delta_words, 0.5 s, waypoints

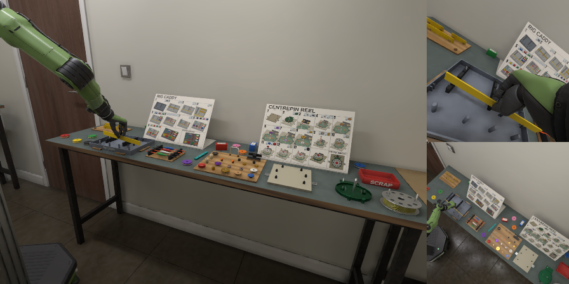R -501 384 1190, 2 100 9, 49 -8 87, 0, tips 15 39 124, 24 52 125, 7 54 125, -10 43 56. Base. Camera 455, 1 32 95, 100 -3 0

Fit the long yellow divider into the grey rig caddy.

R left 7 down 4 away 3 ccw 1t502511496i499494498m499494497r500500500 B500500500
